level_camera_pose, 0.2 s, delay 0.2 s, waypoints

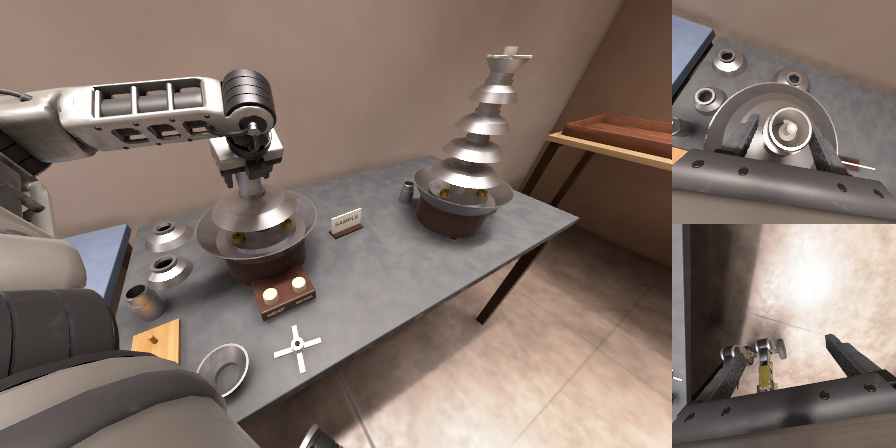R 444 212 48, 0 100 0, 85 0 -52, 110. L -190 216 443, -36 76 53, 83 0 56, 68. Base. Head 31 38. Camera 465, 0 61 79, 100 0 0
R611553262500600500585500448110 L453554361464576553583500556068 B500500500 E500500

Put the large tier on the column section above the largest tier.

L452543362464577552582500557068
